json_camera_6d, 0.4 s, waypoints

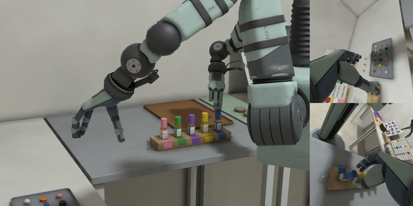R 220 10 1795, -1 96 29, -20 29 -94, 25, tips 12 20 104, 20 59 105, 5 58 105, -9 34 55. L -119 70 1128, 0 96 29, 92 11 -36, 81, tips 13 10 103, 18 -89 104, 3 -89 105, -11 -90 102. Base. Camera 1444, 0 -96 -29
{"right": {"position": [0.220, 0.010, 1.795], "rotation": [0.980, 0.066, -0.189, -0.201, 0.287, -0.937], "gripper": 0.025, "thumb": [0.012, 0.020, 0.104], "index": [0.020, 0.059, 0.105], "middle": [0.005, 0.058, 0.105], "ring": [-0.009, 0.034, 0.055]}, "left": {"position": [-0.119, 0.070, 1.128], "rotation": [0.381, -0.263, 0.886, 0.924, 0.111, -0.365], "gripper": 0.081, "thumb": [0.013, 0.010, 0.103], "index": [0.018, -0.089, 0.104], "middle": [0.003, -0.089, 0.105], "ring": [-0.011, -0.090, 0.102]}, "base": [0.000, 0.000, 0.000]}

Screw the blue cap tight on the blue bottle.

{"right": {"position": [0.221, 0.010, 1.794], "rotation": [0.879, -0.137, 0.458, 0.478, 0.262, -0.838], "gripper": 0.026, "thumb": [0.012, 0.020, 0.104], "index": [0.020, 0.059, 0.105], "middle": [0.005, 0.057, 0.105], "ring": [-0.009, 0.034, 0.055]}, "left": {"position": [-0.119, 0.070, 1.127], "rotation": [0.381, -0.264, 0.886, 0.924, 0.112, -0.364], "gripper": 0.081, "thumb": [0.013, 0.010, 0.103], "index": [0.018, -0.089, 0.104], "middle": [0.003, -0.089, 0.105], "ring": [-0.011, -0.090, 0.102]}, "base": [0.000, 0.000, 0.000]}
